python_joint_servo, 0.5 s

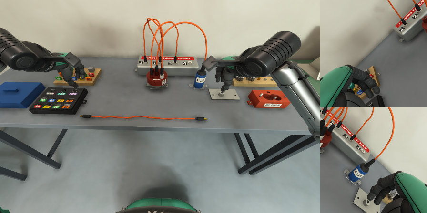R joints 38 43 -26 130 26 -99 39, 482 -204 204, 16 -12 -98, 99 -1 17, 29, tips 15 25 124, 24 69 125, 6 69 125, -10 40 66, -22 39 60. L joints 28 69 -16 126 45 -78 38, 489 317 203, 16 13 -98, -99 -1 -16, 29, tips 15 -25 124, 24 -69 125, 6 -69 125, -10 -40 66, -21 -39 59. Torso joints 305. Base. Camera 110 3 498, 66 2 -75, 3 -100 0
right.servo_j([0.666, 0.748, -0.462, 2.262, 0.448, -1.722, 0.683])
right.gripper.move(0.029)
right.move_thumb(0.015, 0.025, 0.124)
right.move_index(0.024, 0.069, 0.125)
right.move_middle(0.006, 0.069, 0.125)
right.move_ring(-0.010, 0.040, 0.066)
right.move_little(-0.022, 0.039, 0.060)
left.servo_j([0.494, 1.198, -0.271, 2.195, 0.790, -1.356, 0.655])
left.gripper.move(0.029)
left.move_thumb(0.015, -0.025, 0.124)
left.move_index(0.024, -0.069, 0.125)
left.move_middle(0.006, -0.069, 0.125)
left.move_ring(-0.010, -0.040, 0.066)
left.move_little(-0.021, -0.039, 0.059)
torso.move(0.305)
base.move(0.000, 0.000, 0.000)

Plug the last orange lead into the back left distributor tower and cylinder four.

right.servo_j([0.523, 0.689, -0.632, 2.183, 0.305, -1.638, 0.766])
right.move_ring(-0.010, 0.040, 0.065)
right.move_little(-0.021, 0.039, 0.060)
left.servo_j([0.196, 1.298, -0.292, 2.139, 0.726, -1.115, 0.707])
left.move_little(-0.021, -0.039, 0.060)
